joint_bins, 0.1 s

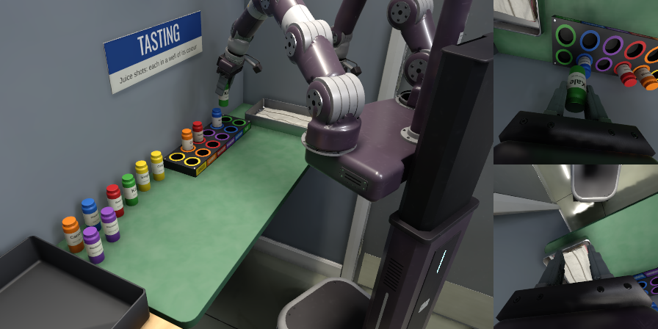R joints -5 34 -12 139 0 19 -5, 361 -164 149, 0 0 -100, -17 98 0, 44. L joints -14 55 -5 78 -20 38 53, 625 102 168, 31 14 -94, -42 91 0, 34. Torso joints 748. Base. Camera -466 854 706, 66 -52 -54, -61 -79 2

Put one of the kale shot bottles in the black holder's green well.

128 128 128 128 128 128 128 120 126 140 126 114 129 133 128 85 128 128 128 128
